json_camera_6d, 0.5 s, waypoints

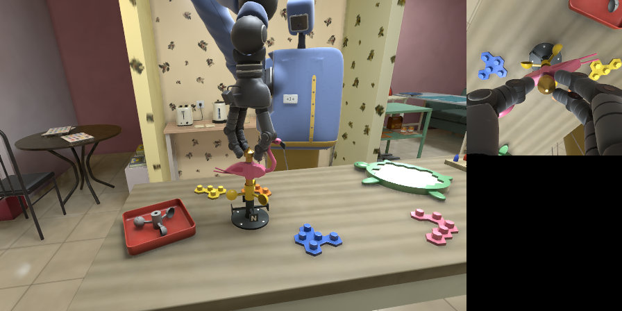R 43 -13 614, 4 94 34, -70 -22 68, 28, tips 0 -26 177, 15 24 178, -15 24 178. Camera 403, -4 -94 -34
{"arm": {"position": [0.043, -0.013, 0.614], "rotation": [-0.718, 0.260, -0.646, -0.695, -0.219, 0.684], "gripper": 0.028, "thumb": [0.000, -0.026, 0.177], "index": [0.015, 0.024, 0.178], "middle": [-0.015, 0.024, 0.178]}}

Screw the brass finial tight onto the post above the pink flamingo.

{"arm": {"position": [0.043, -0.014, 0.616], "rotation": [0.182, 0.330, -0.926, -0.983, 0.093, -0.160], "gripper": 0.028, "thumb": [0.000, -0.026, 0.177], "index": [0.015, 0.024, 0.178], "middle": [-0.015, 0.024, 0.178]}}
